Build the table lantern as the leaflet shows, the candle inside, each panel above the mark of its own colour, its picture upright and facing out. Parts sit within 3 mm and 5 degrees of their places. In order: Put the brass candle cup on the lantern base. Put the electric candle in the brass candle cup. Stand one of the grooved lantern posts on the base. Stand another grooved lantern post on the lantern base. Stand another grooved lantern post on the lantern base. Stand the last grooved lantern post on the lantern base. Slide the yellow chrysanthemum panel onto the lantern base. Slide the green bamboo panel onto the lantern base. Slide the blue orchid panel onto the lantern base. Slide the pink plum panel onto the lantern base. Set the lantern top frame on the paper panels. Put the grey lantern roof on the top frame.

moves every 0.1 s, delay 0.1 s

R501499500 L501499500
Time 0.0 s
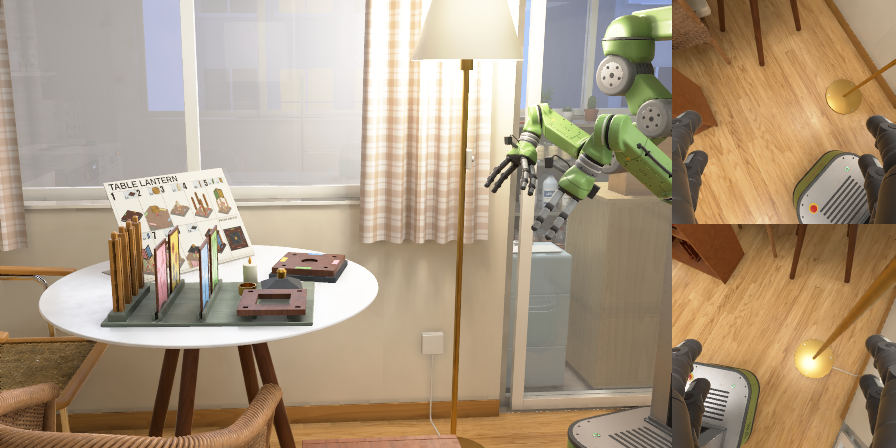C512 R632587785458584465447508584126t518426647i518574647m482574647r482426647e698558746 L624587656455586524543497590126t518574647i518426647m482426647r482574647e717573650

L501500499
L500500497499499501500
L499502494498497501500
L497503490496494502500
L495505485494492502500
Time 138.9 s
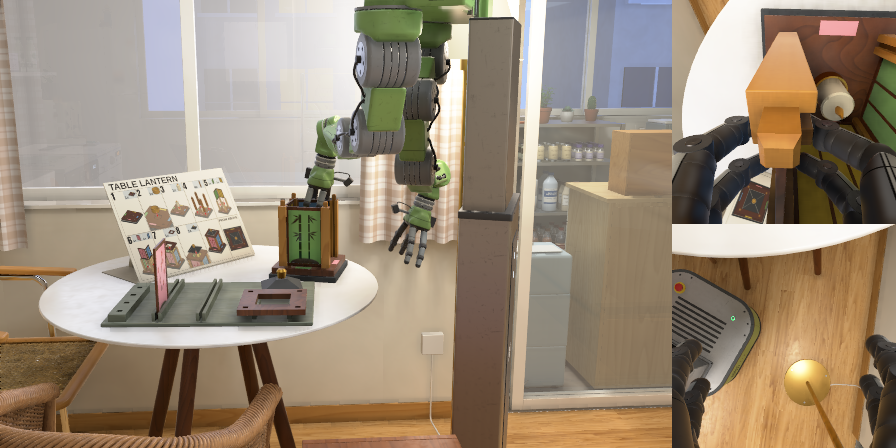C512 R550632754466594492477500597126t518426647i518574647m482574647r482426647e549557687 L483601754479598507480503402015t519516645i518485646m482484645r482515645e512538674

L498457495500498499500t500504502i500494502m500495502r500505502
L494456490500496498500m500495502
L487463483499492496500i500492503m500493503r500508503e491487496
L481472475498489494500r500504502
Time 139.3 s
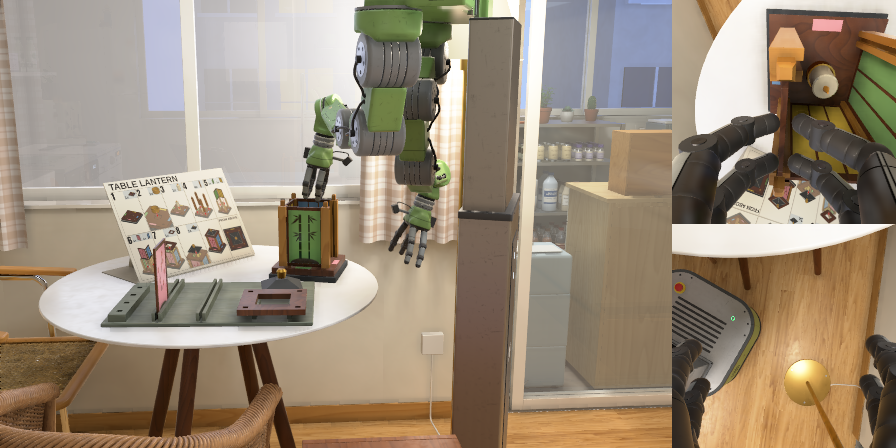C512 R550632754466594492477500597126t518426647i518574647m482574647r482426647e549557687 L482585753480598507482504402013t519515646i518487645m482486645r482513645e511532673

L474484468498486493500
L471491463499483492500
L470496461499482491500
L469498461500482491500
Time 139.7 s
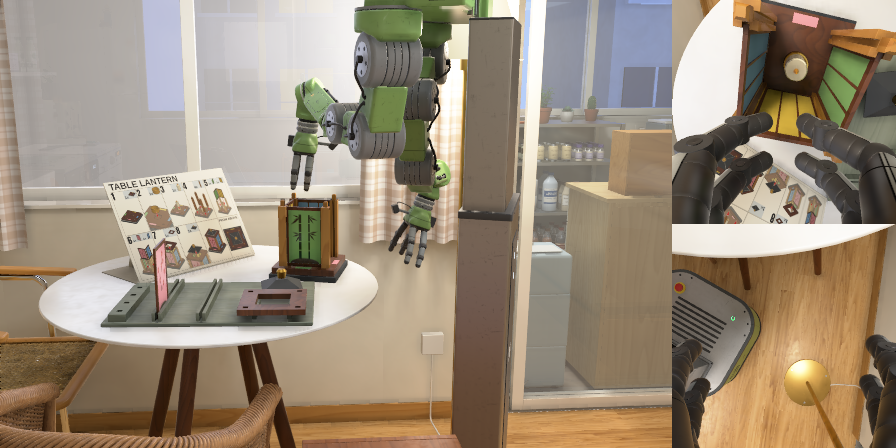C512 R550632754466594492477500597126t518426647i518574647m482574647r482426647e549557687 L472577741488599503501504400018t519517646i518483647m482483647r482518647e506529668

L469500461500482491500
L470501460501482491500
L470501461501482492500
L470502461502482492500
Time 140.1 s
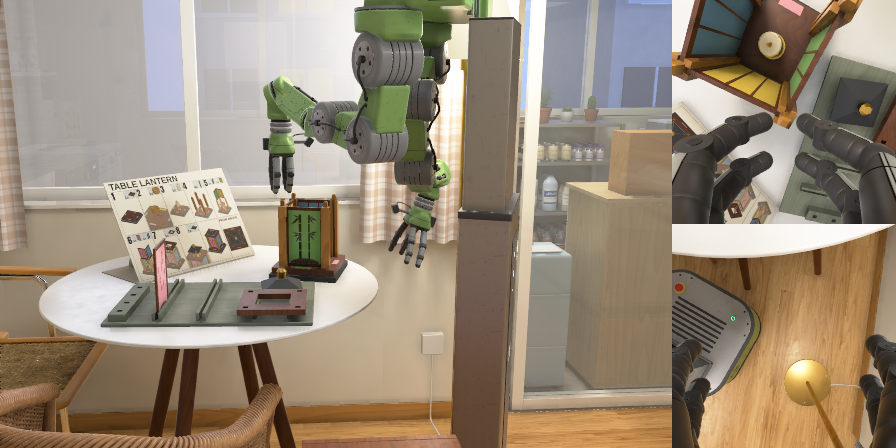C512 R550632754466594492477500597126t518426647i518574647m482574647r482426647e549557687 L460576726500600503527503404018t519517646i518483647m482483647r482518647e499528658

Re500499500 L470503461503482492500e485503478
L470504460503482492500
L470503460503483493500
L470504461504483493500
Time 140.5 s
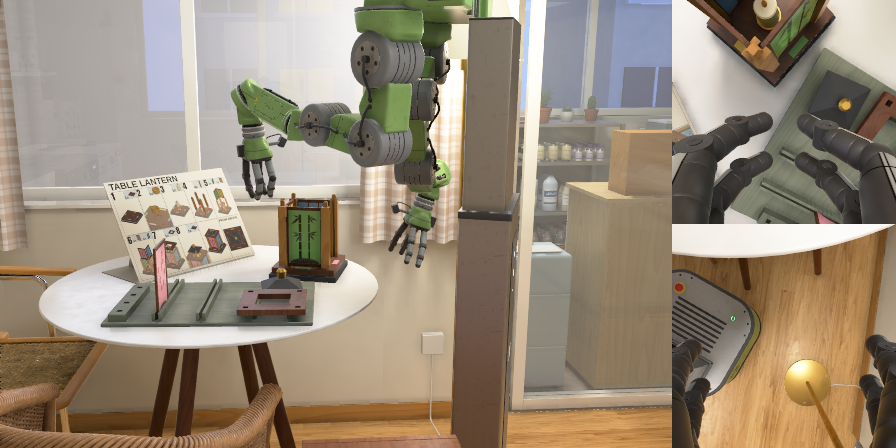C512 R550632754466594492477500597126t518426647i518574647m482574647r482426647e549557687 L448578710510599509551502414018t519517646i518483647m482483647r482518647e493528649

L471504461505482493500
L471504461505482494500
L471503461505483494500
L470503461506483495500
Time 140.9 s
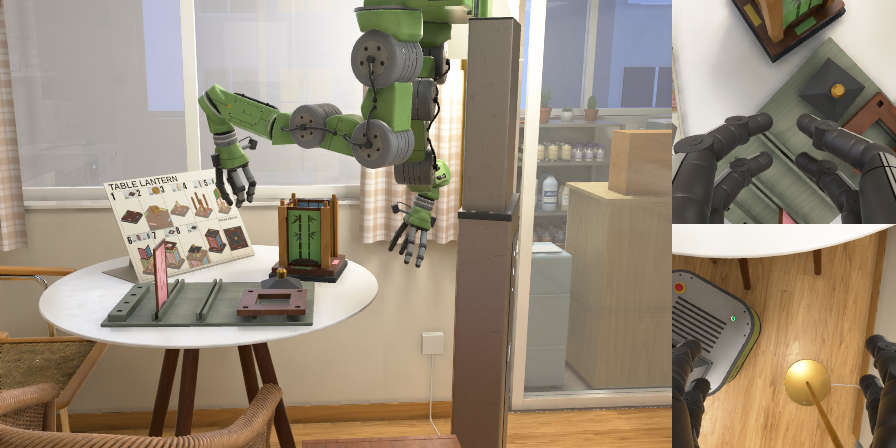C512 R550632754466594492477500597126t518426647i518574647m482574647r482426647e549557687 L435579695517597519571501430018t519517646i518483647m482483647r482518647e488528640

L471504461507482495500
L471505461507482495500
L471504461507482496500
L471503461507483497500
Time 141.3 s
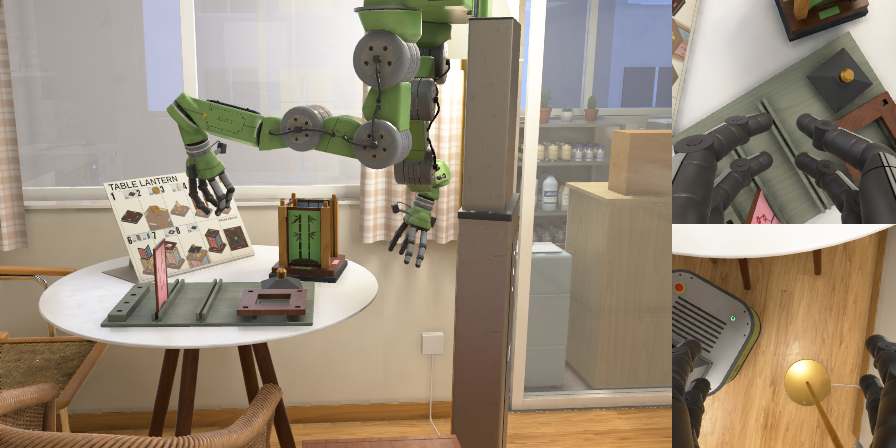C512 R550632754466594492477500597126t518426647i518574647m482574647r482426647e549557687 L423581679518593532586501450018t519517646i518483647m482483647r482518647e483529631

L472503461507483497500
L472504461507482498500
L472504461508482498500
L473504462508483499500
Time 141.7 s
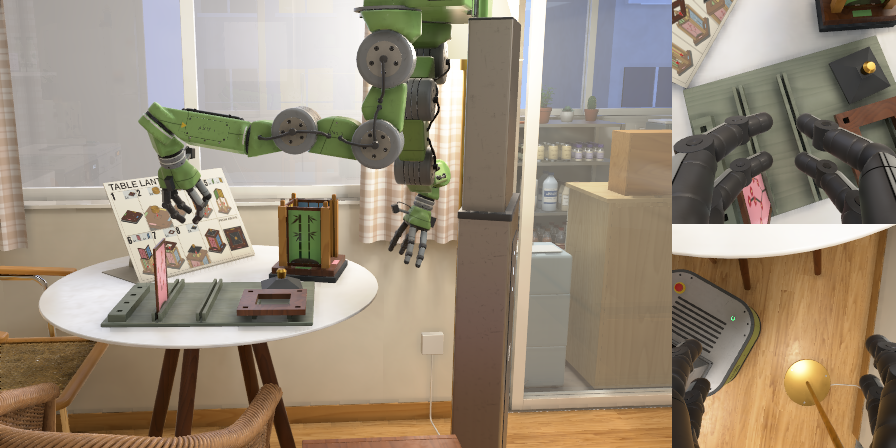C512 R550632754466594492477500597126t518426647i518574647m482574647r482426647e549557687 L410583663513588546596500473018t519517646i518483647m482483647r482518647e479529622

L475505466507484499500
L479507471506486500500
L485508479504490500500
L491507487502494501500
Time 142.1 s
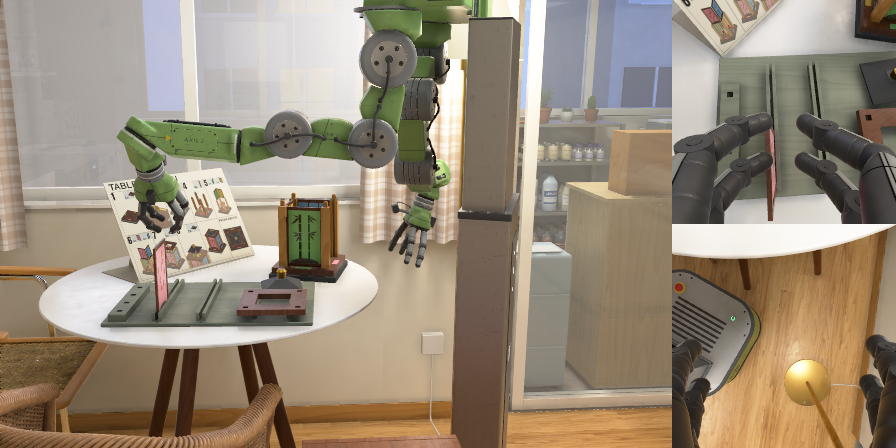C512 R550632754466594492477500597126t518426647i518574647m482574647r482426647e549557687 L399585649503582557600499495018t519517646i518483647m482483647r482518647e475531614

L497504494501497501500
hold
hold
hold
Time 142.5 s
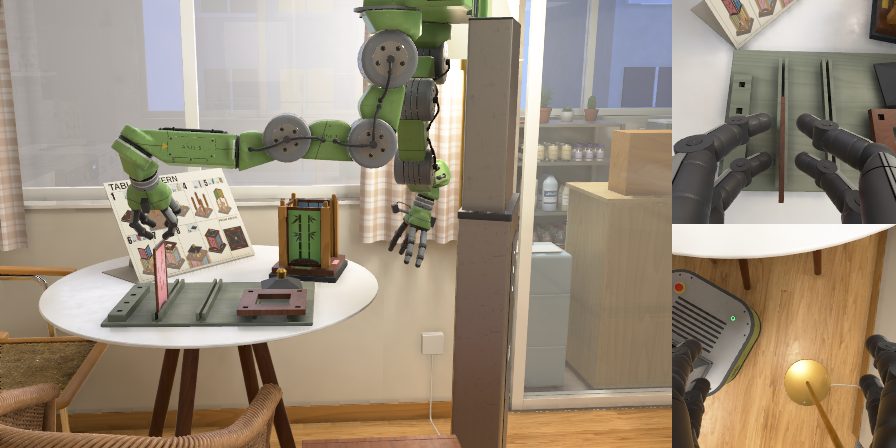C512 R550632754467594492477500597126t518426647i518574647m482574647r482426647e549557687 L397587646500581559600500501018t519517646i518483647m482483647r482518647e474532612

hold
hold
L501499502
hold
hold
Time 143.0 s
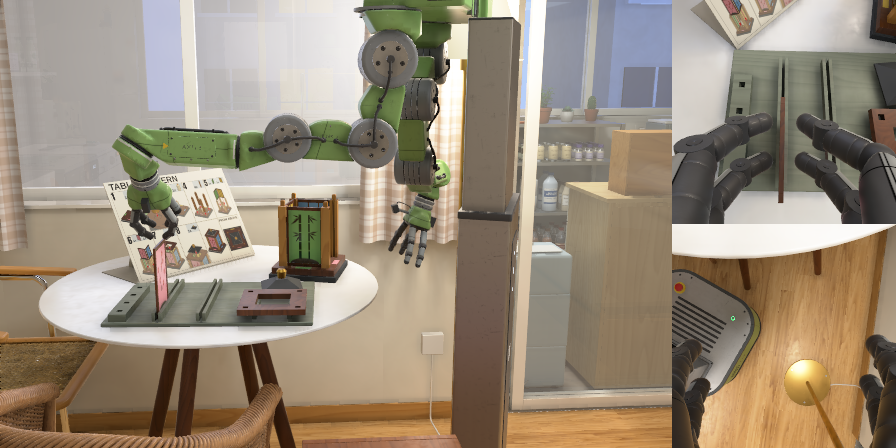C512 R550632754467594492477500597126t518426647i518574647m482574647r482426647e549557687 L397587646500581559600500501018t519517646i518483647m482483647r482518647e474532613

hold
L500506500
L500513500
L500520499
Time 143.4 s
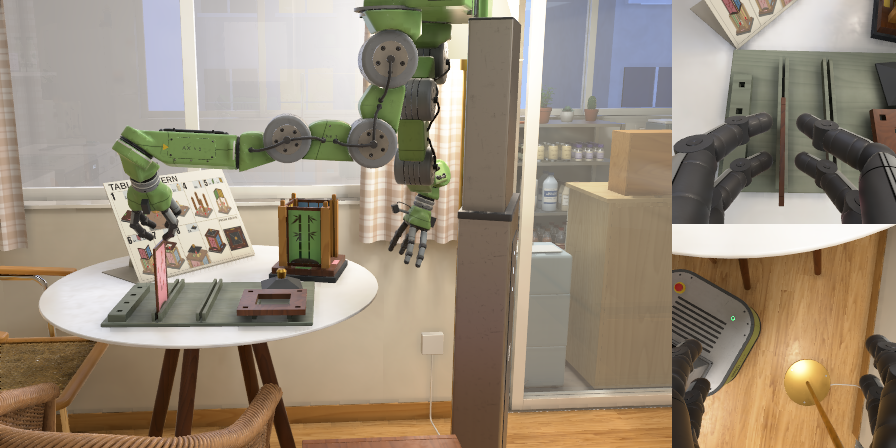C512 R550632754466594492477500597126t518426647i518574647m482574647r482426647e549557687 L397589646500581559600500501018t519517646i518483647m482483647r482518647e474532613

L500524499
L501523499
L501518500
L501513500
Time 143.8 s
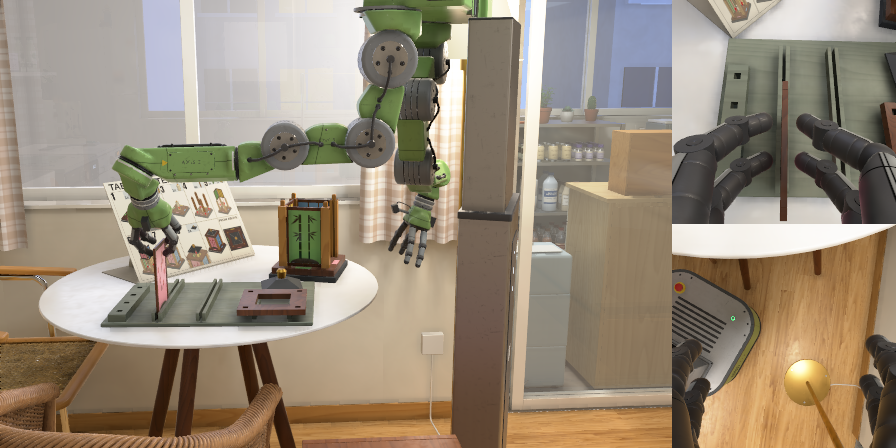C512 R550632754467594492477500597126t518426647i518574647m482574647r482426647e549557687 L396598646500581559600500500018t519517646i518483647m482483647r482518647e473536613

L501508500
hold
hold
hold
Lt500498500i500503500m500503500r500496500
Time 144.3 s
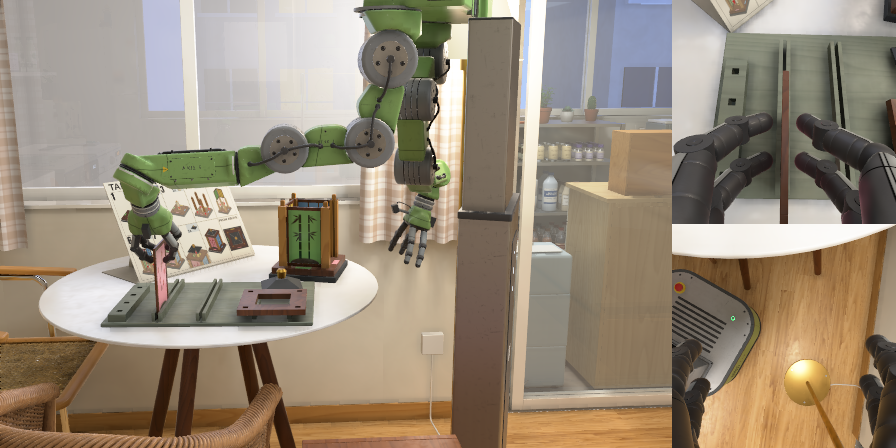C512 R550632754467594492477500597126t518426647i518574647m482574647r482426647e549557687 L396601646500581559600500501018t519517646i518483647m482483647r482518647e473538613

Lt500495500i500505500m500505500r500494500
Li500505500m500505500r500494500
Lt500495500i500505500m500505500r500494499
Lt500496500i500505500m500505500r500494499
Lt500496500i500505500m500505500r500494500
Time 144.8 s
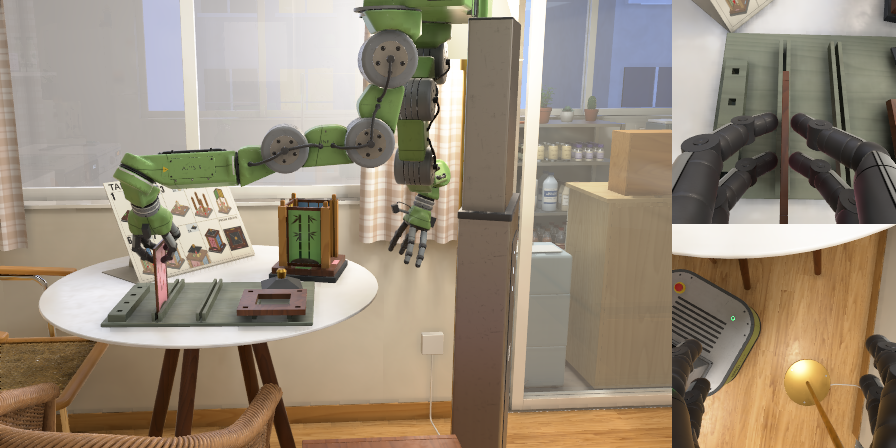C512 R550632754467594492477500597126t518426647i518574647m482574647r482426647e549557687 L396601646500581559600500501008t519512646i518488647m482488647r482512647e473538613

Lt500496500i500505500m500506500r500495500
Lt500498500i500501500m500501500r500501500
Lt500489495i500518491m500518491r500483491
Lt500478487i500533479m500533479r500467479
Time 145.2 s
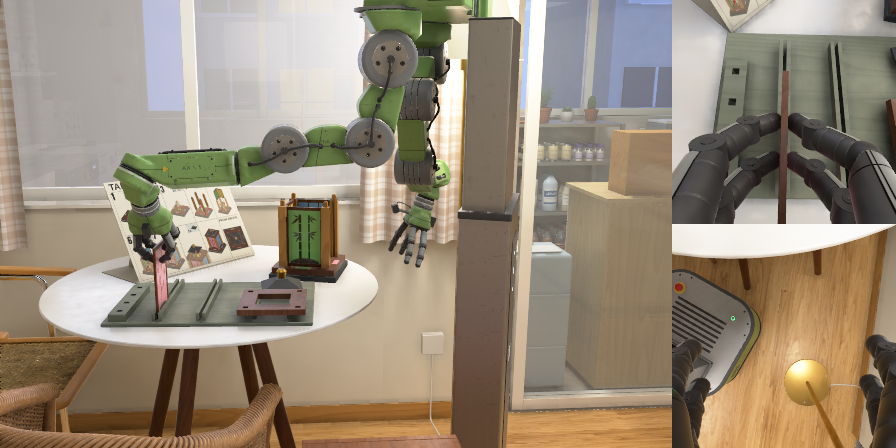C512 R550632754467594492477500597126t518426647i518574647m482574647r482426647e549557687 L396601646499581559600500501002t519509647i518491648m482491648r482509648e473538613

Lt500470480i500542467m500542467r500457467
L501494500i500541469m500541469
L502487501t500472481r500460469
L504477503
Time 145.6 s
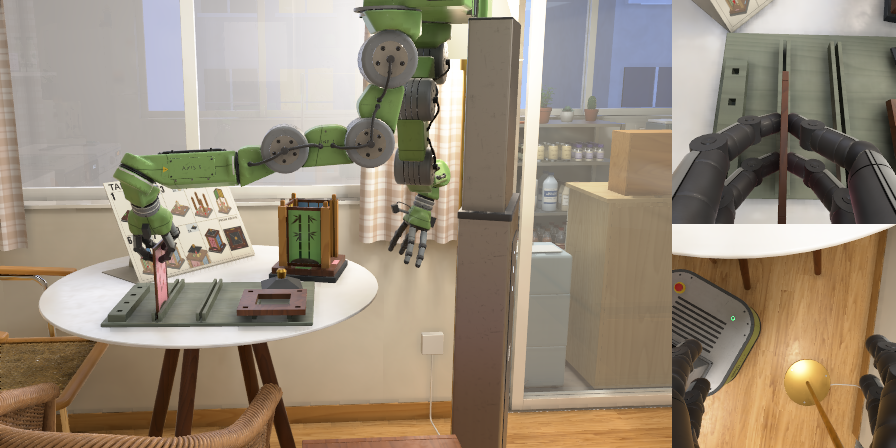C512 R550632754467594492477500597126t518426647i518574647m482574647r482426647e549557687 L396601646500581559600500501000t519507646i518493646m482493646r482507646e473537613

Re500499500 L509469507t500473482e508496503
L517465515500501499500e515497506
L525466523500502499500
L533470530
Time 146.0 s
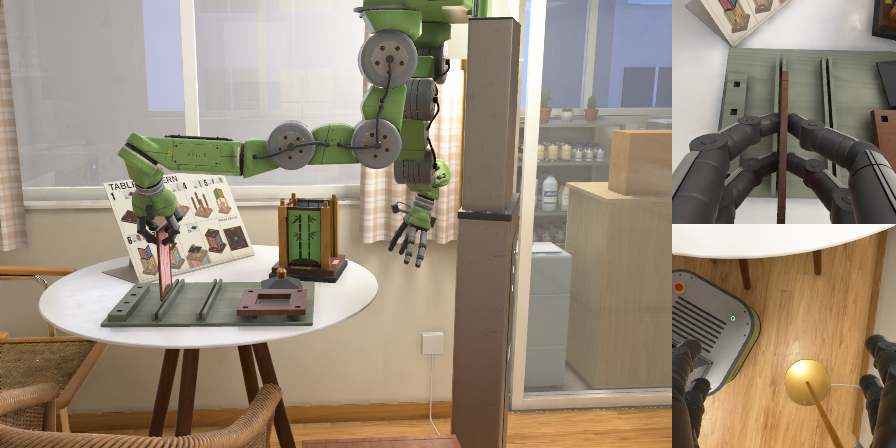C512 R550632754467594492477500597126t518426647i518574647m482574647r482426647e549556687 L400590649500581559600500501000t519507645i518493646m482493646r482507646e477536614

L539474535501503499500e531500511
Re500499500 L541475537e530508511
L541476537500503499500
L541477537500504499500
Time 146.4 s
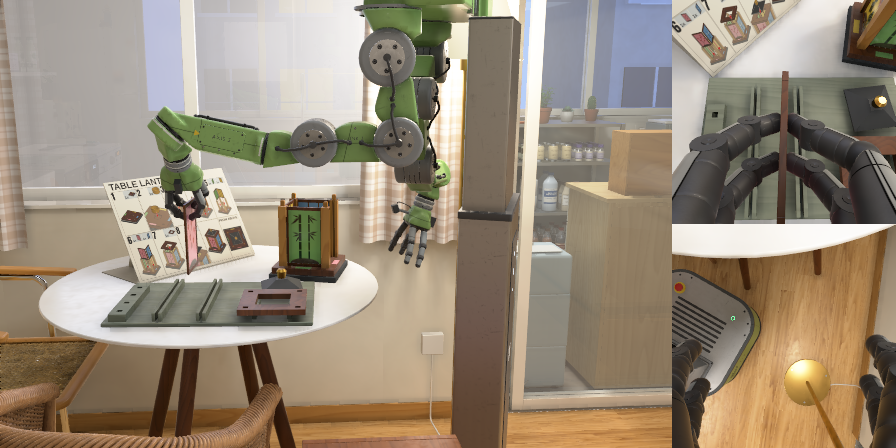C512 R550632754467594492477500597126t518426647i518574647m482574647r482426647e549556687 L414578662501581559600500498000t519507645i518493646m482493646r482507646e490536618

L541476537
L541476536501503499500
L541476537501503500500
L541476537501504500500
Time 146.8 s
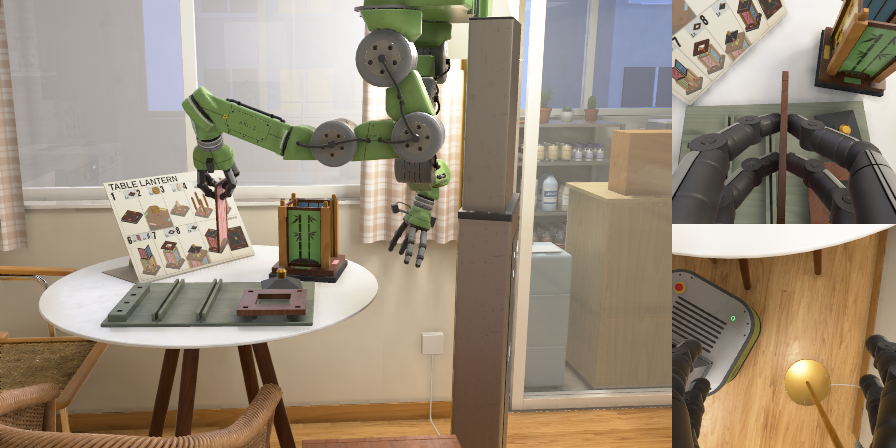C512 R550632754467594492477500597126t518426647i518574647m482574647r482426647e549556687 L430569677503581558600500495000t519507645i518493646m482493646r482507646e501536621

L541476537
L541476537500503499500
L541476537500503499500
L541476536501503499500
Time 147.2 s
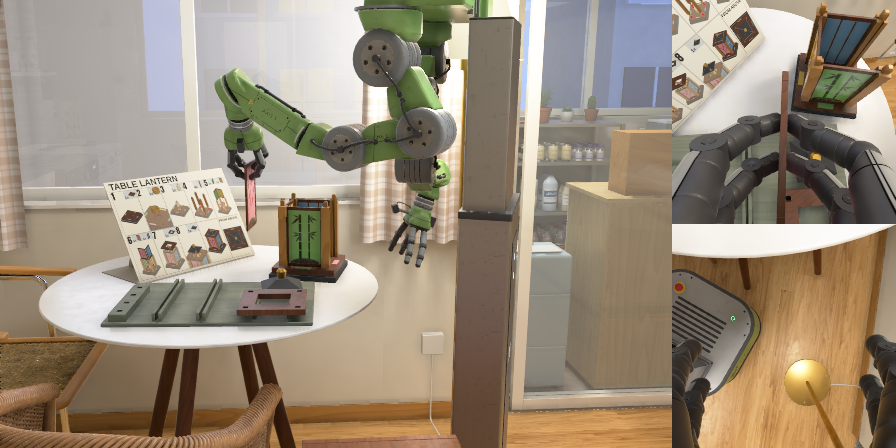C512 R550632754467594492477500597126t518426647i518574647m482574647r482426647e549556687 L447559693505581558600501491000t519507645i518493646m482493646r482507646e507539624

L541477536501503499500
L542480537501503499500
L542482538500503499500
L543486538500503499500
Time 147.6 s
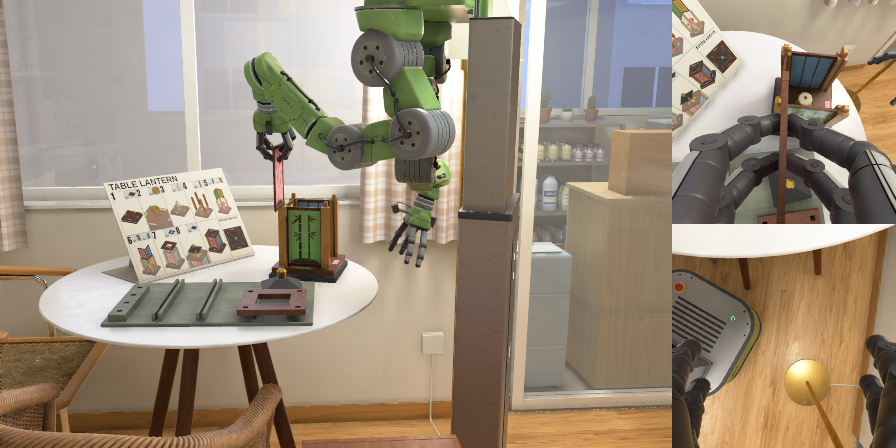C512 R550632754467594492477500597126t518426647i518574647m482574647r482426647e549556687 L463550708507581558599500487000t519507645i518493646m482493646r482507646e509538628

L543489538501503500500
L543492538501503500500
L542493538501503500500
L538498533501503500500
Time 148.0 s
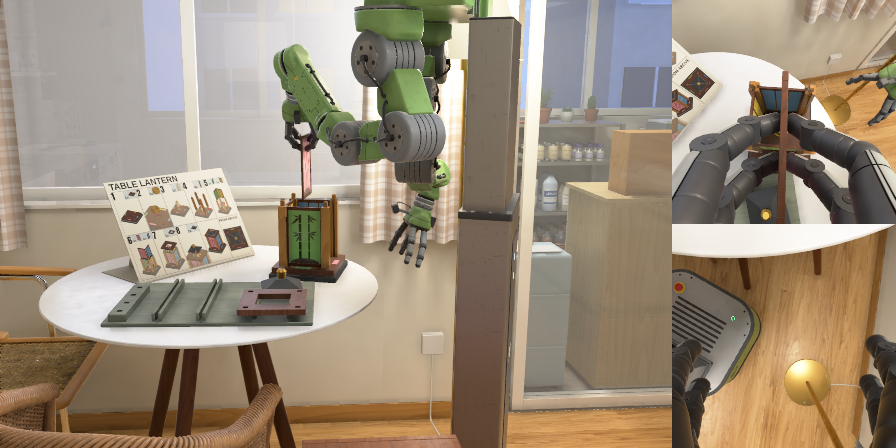C512 R550632754467594492477500597126t518426647i518574647m482574647r482426647e549556687 L481545724510581557599500483000t519507645i518493646m482493646r482507646e511537635

L531503527
L521506517
L512507509501501500500
L505505503
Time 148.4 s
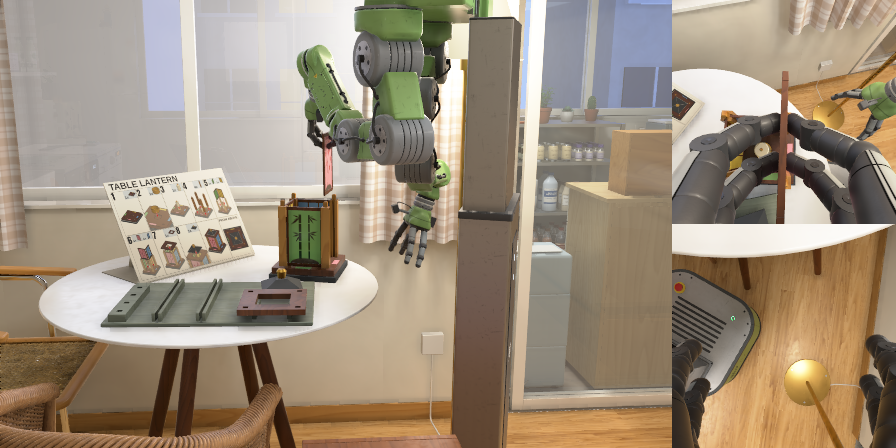C512 R550632754466594492477500597126t518426647i518574647m482574647r482426647e549556687 L494546736511581557598500481000t519507645i518493646m482493646r482507646e513537640

Re499511498 Le495517512
Le494516511
Le494516511
Le495513510
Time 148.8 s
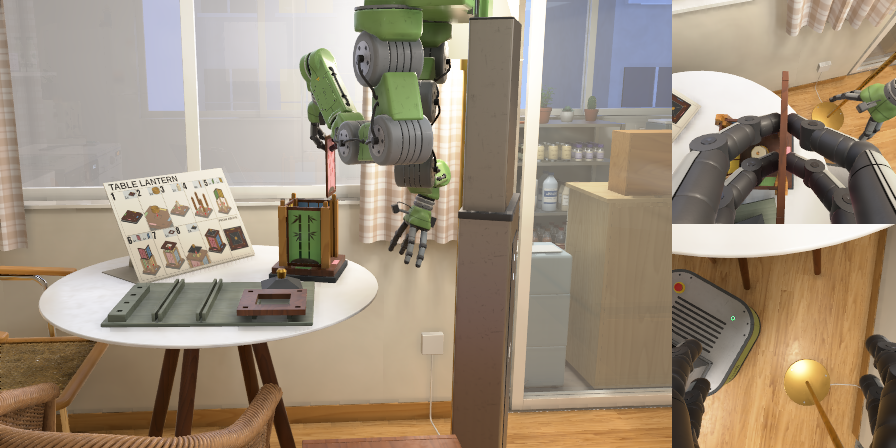C512 R550632754467594493477500597126t518426647i518574647m482574647r482426647e548559687 L495547737511581558598500480000t519507645i518493646m482493646r482507646e514538641

hold
hold
L500501499
L500503498
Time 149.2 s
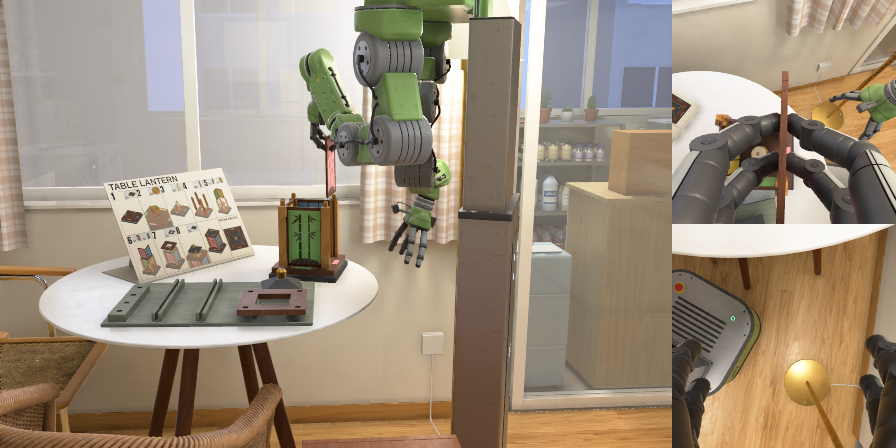C512 R550632754466594492477500597126t518426647i518574647m482574647r482426647e548559687 L495547737511581558598500480000t519507645i518493646m482493646r482507646e513539641

Re500499500 L500506498500499501500e500509500
Re500498500 L500508498e501511500
Re500498500 L501510498500499501500e501510499
L501509498
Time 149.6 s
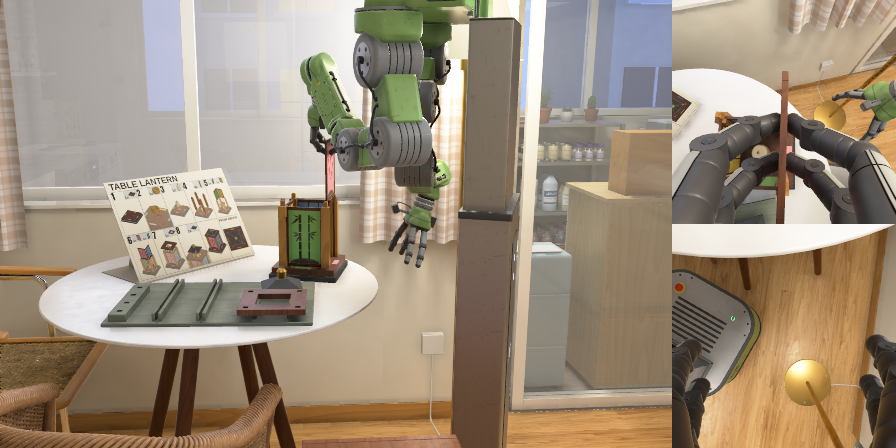C512 R550632754466594492477500597126t518426647i518574647m482574647r482426647e548558687 L495550736510581558598501481000t519507645i518493646m482493646r482507646e514541641

L500509498
L500507499
L500506499
L501504499
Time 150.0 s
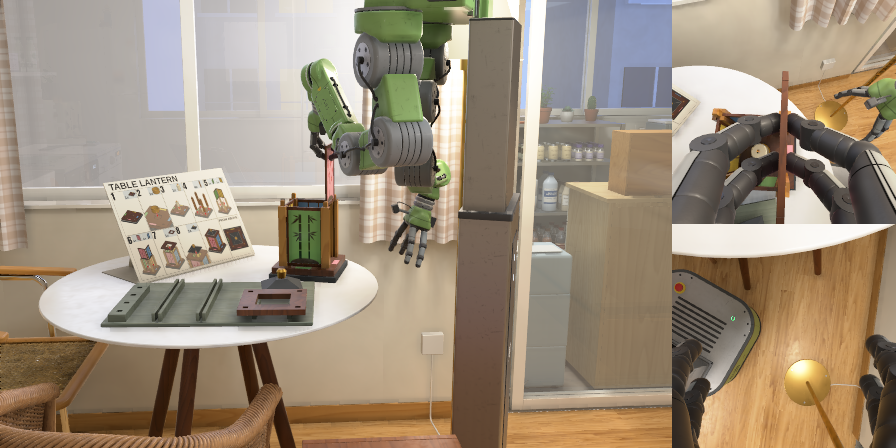C512 R550632754466594492477500597126t518426647i518574647m482574647r482426647e548558687 L495554736510581558598502481000t519507645i518493646m482493646r482507646e514544640

hold
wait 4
L500500498
hold
L500499498
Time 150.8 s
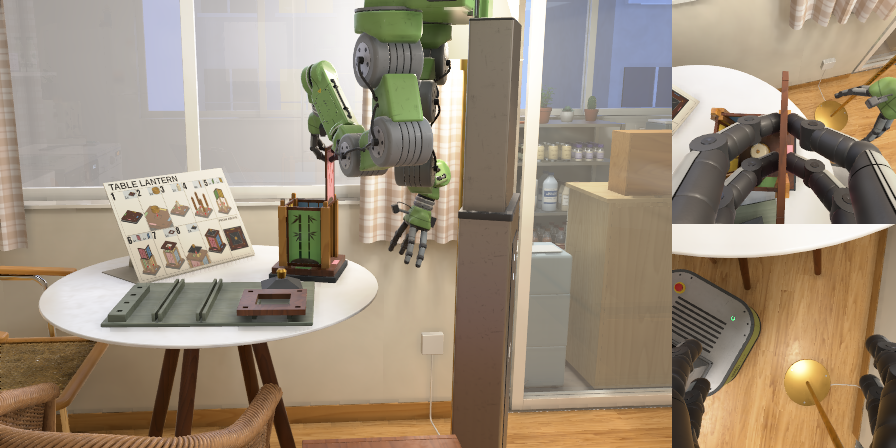C512 R550632754466594492477500597126t518426647i518574647m482574647r482426647e548558687 L495555736510581558598502481000t519507645i518493646m482493646r482507646e514544639

hold
hold
L501507499
L501516499
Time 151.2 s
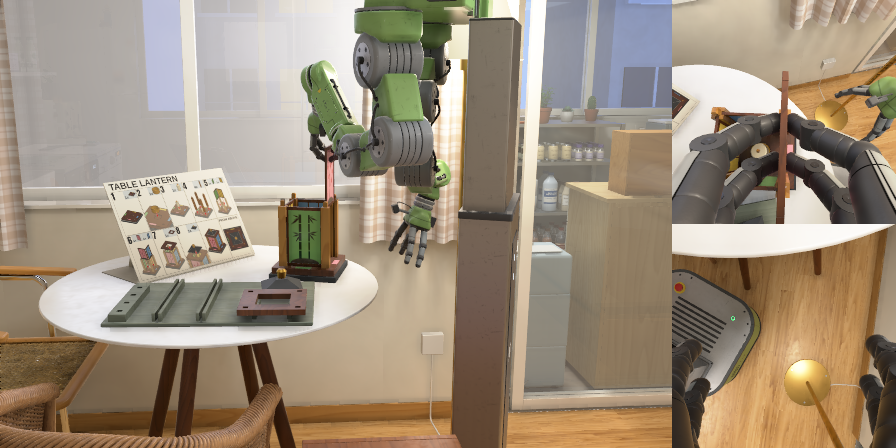C512 R550632754466594492477500597126t518426647i518574647m482574647r482426647e548558687 L495555736510581558598502481000t519507645i518493646m482493646r482507646e514544639

L501527499
L500533499
L500537499500500501500
L500537499
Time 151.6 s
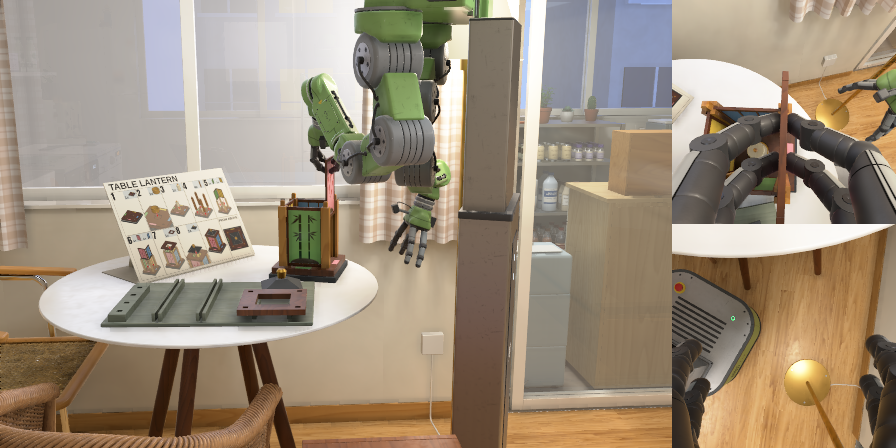C512 R550632754466594492477500597126t518426647i518574647m482574647r482426647e548558687 L495564736510581558598502481000t519507645i518493646m482493646r482507646e515549637

L501538499
L501537499
L501537499
L501536499
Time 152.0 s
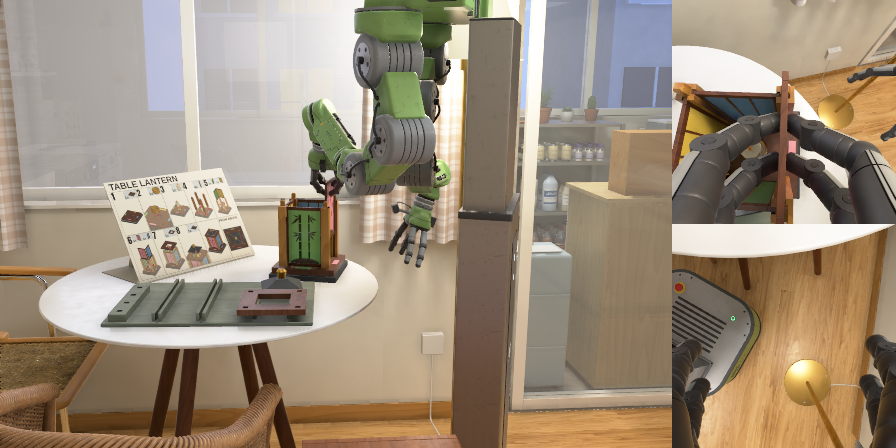C512 R550632754466594492477500597126t518426647i518574647m482574647r482426647e548558687 L495580736509581558598502481000t519507645i518493646m482493646r482507646e517555633

L500531499
L500524499
L500515499
L501509499
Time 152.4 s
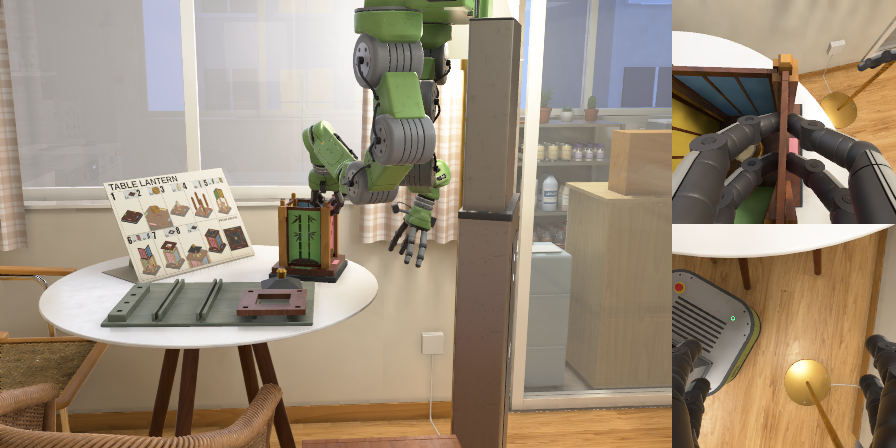C512 R550632754466594492477500597126t518426647i518574647m482574647r482426647e548558687 L495593736509581558598502481000t519507645i518493646m482493646r482507646e518559630

hold
hold
L500500499
hold
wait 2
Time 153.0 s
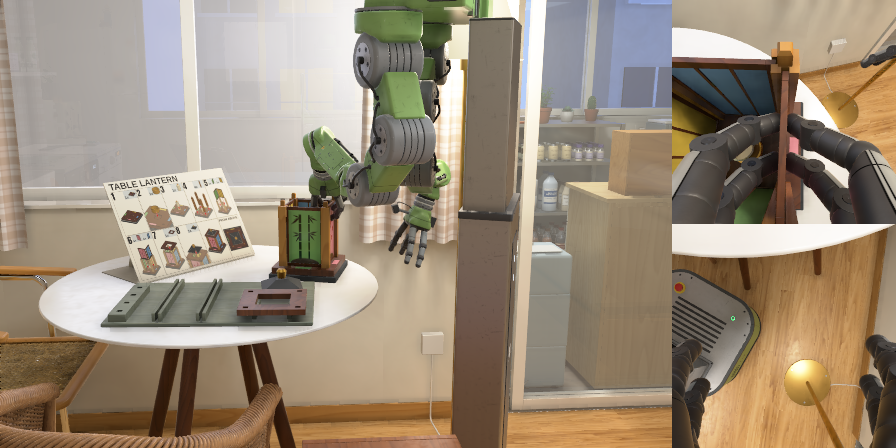C512 R550632754466594492477500597126t518426647i518574647m482574647r482426647e548558687 L495595736509581558598502481000t519506645i518493646m482493646r482507646e518559630

Lt500507499i500504496m500504496r500497497
Lt500512497i500493499m500493499r500507499
Lt500510496r500508499
Lt500513498i500492499m500492499r500508499
Lt500504502i500490501m500490501r500509501
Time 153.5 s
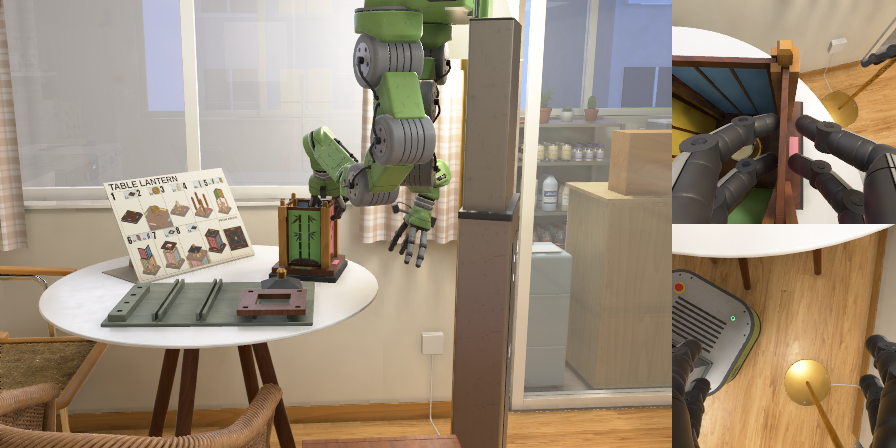C512 R550632754466594492477500597126t518426647i518574647m482574647r482426647e548558687 L495596736509581558598502481013t519517642i518488645m482488645r482513645e518559630

Lt500500504i500495502m500495502r500505502
Lt500496504r500502502
hold
Lm500501500
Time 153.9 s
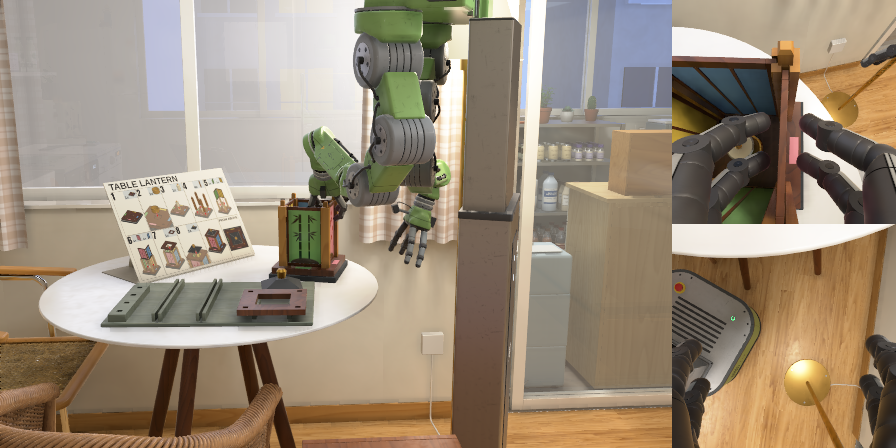C512 R550632754466594492477500597126t518426647i518574647m482574647r482426647e548558687 L495596736509581558598502481021t519519646i518481646m482481647r482519646e518559630

Lr500499500
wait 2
L501494499t500498499i500503499m500503499r500497499
L501487499t500494498i500510497m500510497r500491497
L500475499t500498499i500503499m500503499r500497499
L498466497t500494498i500509497m500509497r500491497
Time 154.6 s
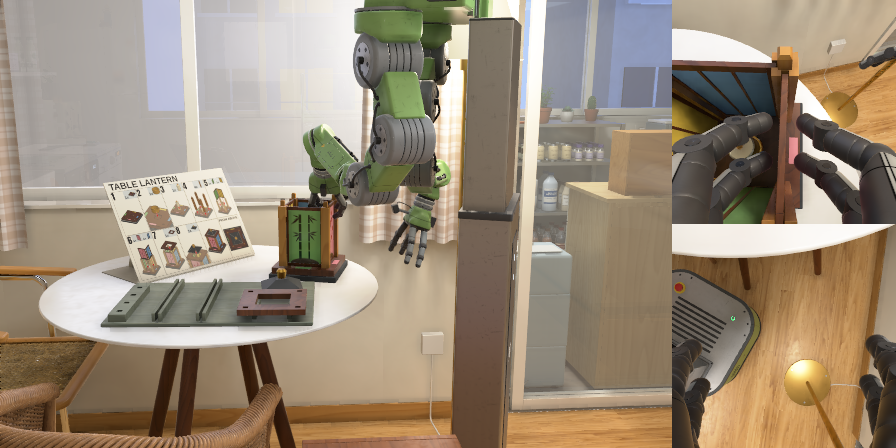C512 R550632754466594492477500597126t518426647i518574647m482574647r482426647e548558687 L495593736509581558598502482015t519516646i518484646m482484646r482515646e518559630

L495461490498499500500t500503502i500495502m500495502r500504502
L491463482496499501500
L485474471494498501500e497490497
L480487463492498501500r500503501e498493492
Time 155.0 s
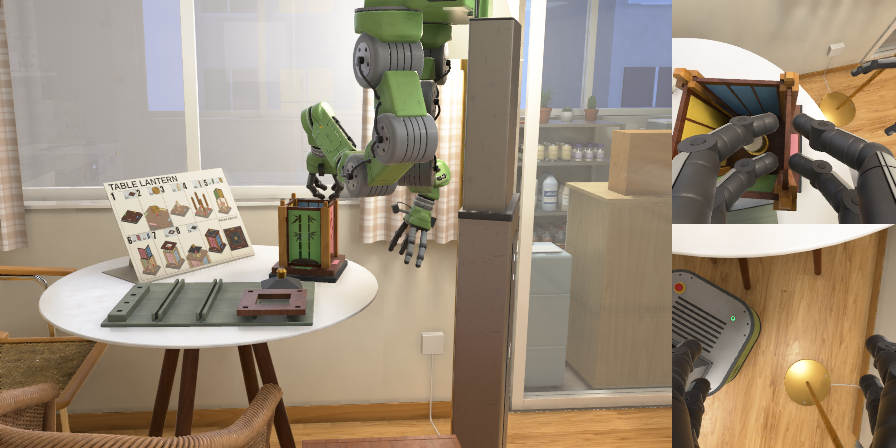C512 R550632754466594492477500597126t518426647i518574647m482574647r482426647e548558687 L493579732508582556598503482013t519515646i518486646m482486646r482514646e517554631

Re500502499 L476502457490497501500i500499500m500499500e500496488
L475513456490497501500e502498485
L476523455490497500500e504502484
L476526456490497501500e504502485
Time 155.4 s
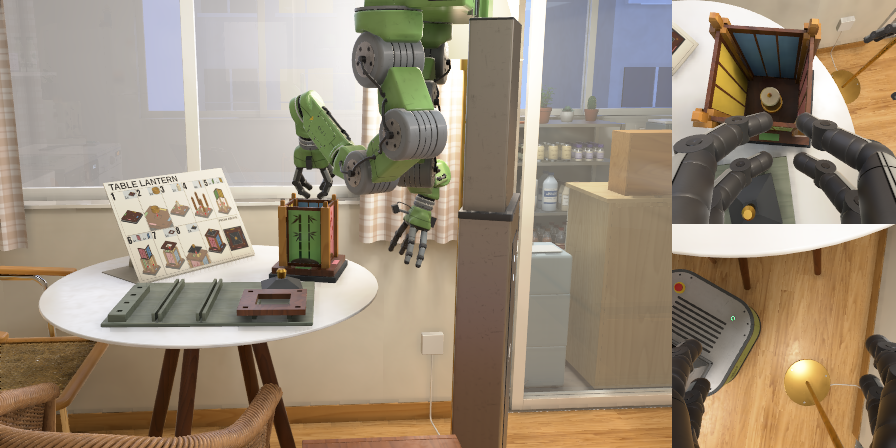C512 R550632754466594492477500597126t518426647i518574647m482574647r482426647e548558687 L483578716505588547599502486018t519517647i518483647m482483647r482516647e518552626

L477528456489497501500e504504488
L477528457490497501500
L476528457490497501500
L476529457490497501500
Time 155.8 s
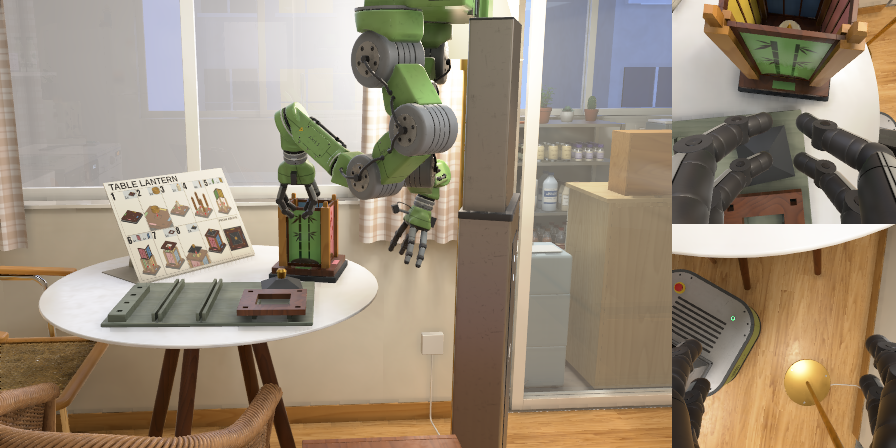C512 R550632754466594492477500597126t518426647i518574647m482574647r482426647e548558687 L473589698502594535599501490018t519517647i518483646m482483646r482516647e520554621

L476528457490497501500
L477528457490497500500
L477528457490497500500
L476527457490497501500
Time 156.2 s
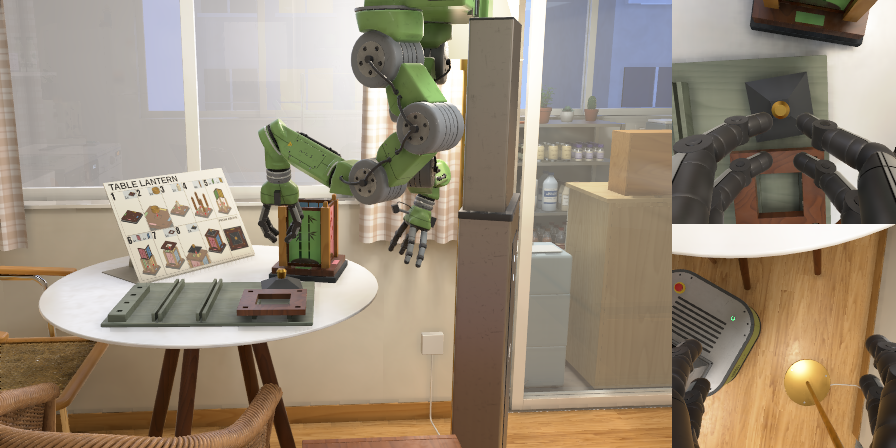C512 R550632754466594492477500597126t518426647i518574647m482574647r482426647e548558687 L463601680501598522600500494018t519517647i518483646m482483646r482516647e521555618

L476528457490497501500
L477527458491497501500
L478527461491497501500
L481524466492498501500
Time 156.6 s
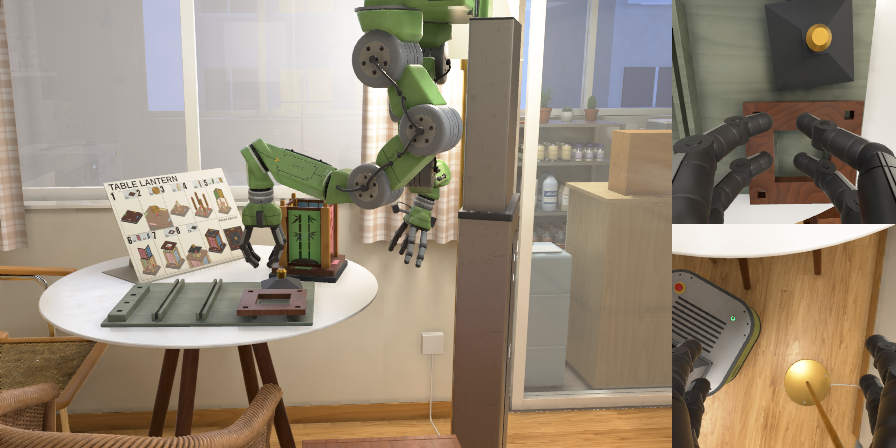C512 R550632754466594492477500597126t518426647i518574647m482574647r482426647e548558687 L454612662501600509600500498018t519517647i518483646m482483646r482516647e519558618

L486520475494498500500
L491514484496499500500
Re500499500 L496508491e498507500
L499502497499500501500
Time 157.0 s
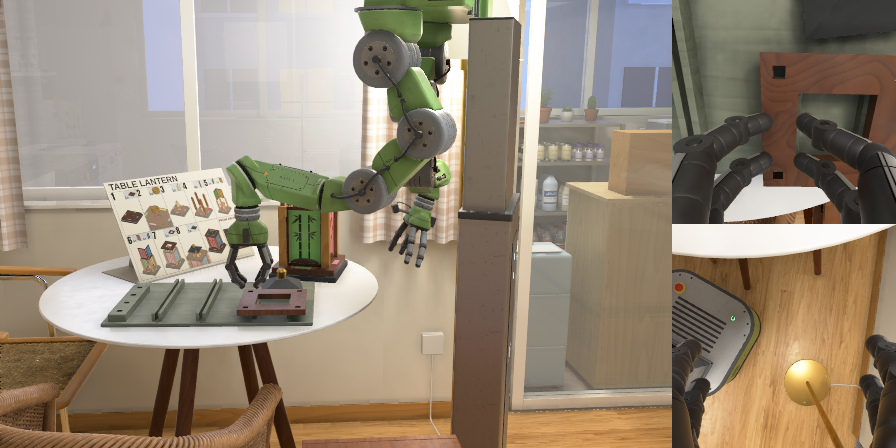C512 R550632754466594492477500597126t518426647i518574647m482574647r482426647e548558687 L447621651501600501600499501018t519517647i518483646m482483646r482516647e517560618

hold
hold
hold
hold
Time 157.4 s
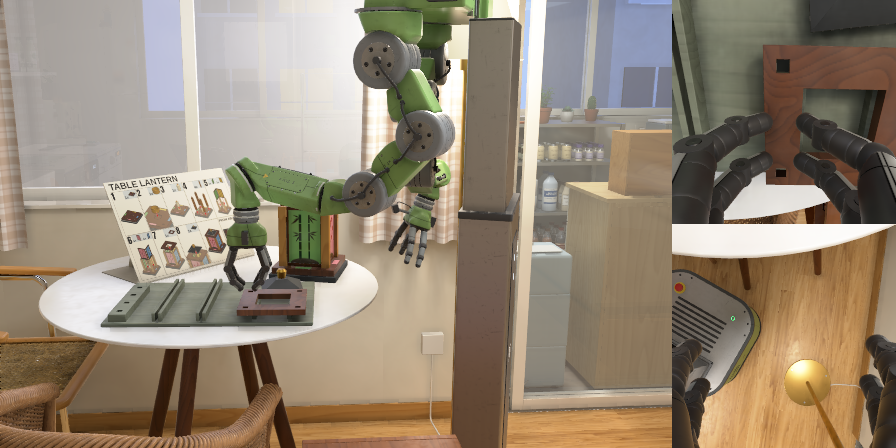C512 R550632754466594492477500597126t518426647i518574647m482574647r482426647e549558687 L447621650500600500600500501018t519517647i518483646m482483646r482516647e517562618

hold
L500500501
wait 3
L501506499t500505500i500495500m500495500r500506500
L501514499t500511500i500489500m500489500r500511500
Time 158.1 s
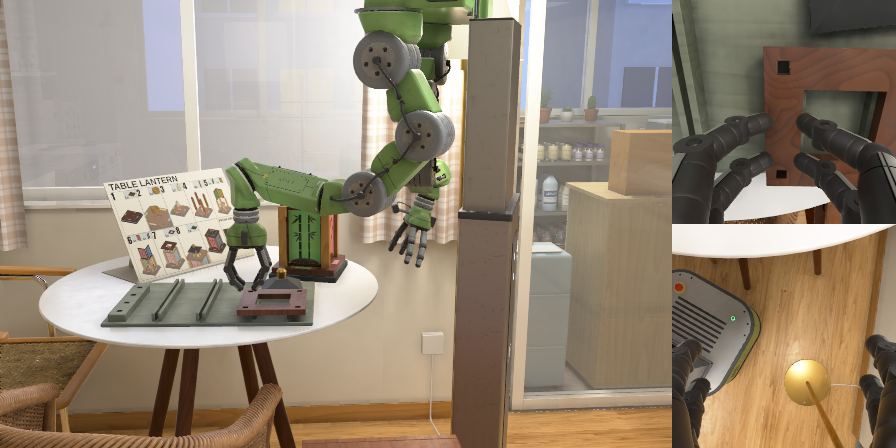C512 R550632754466594492477500597126t518426647i518574647m482574647r482426647e548558687 L447621650500600500600500501018t519517647i518483646m482483646r482516647e517562619

L501520498t500516500i500485500m500484500r500516500
L500520499i500487500
L501516499i500492500
L501510500
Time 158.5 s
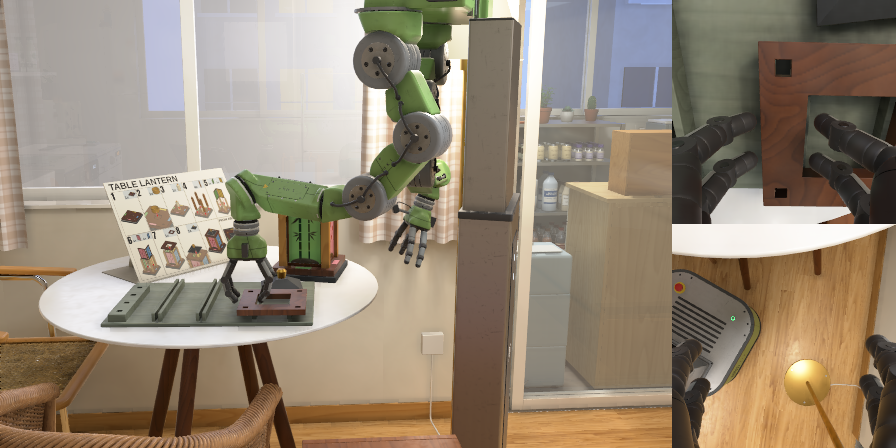C512 R550632754466594492477500597126t518426647i518574647m482574647r482426647e548558687 L447629650501600500600499501048t519532647i518468647m482468647r482531647e517564618

L501505500
hold
hold
hold
Lt500494500i500505500m500505500r500495500
